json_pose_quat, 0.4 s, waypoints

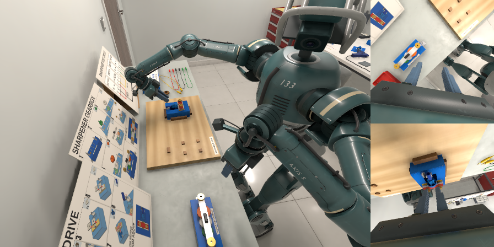R 468 -332 124, -67 9 -74, -15 -99 1, 18. L 386 218 224, 10 -22 -97, -90 -44 0, 50. Base. Camera 595 513 706, -19 -72 -67, -95 29 -5
{"right": {"position": [0.468, -0.332, 0.124], "rotation": [0.021, -0.929, 0.071, 0.363], "gripper": 0.018}, "left": {"position": [0.386, 0.218, 0.224], "rotation": [0.066, 0.841, -0.527, 0.102], "gripper": 0.050}, "base": [0.000, 0.000, 0.000]}

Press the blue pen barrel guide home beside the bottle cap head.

{"right": {"position": [0.492, -0.336, 0.184], "rotation": [0.014, -0.966, 0.075, 0.249], "gripper": 0.050}}
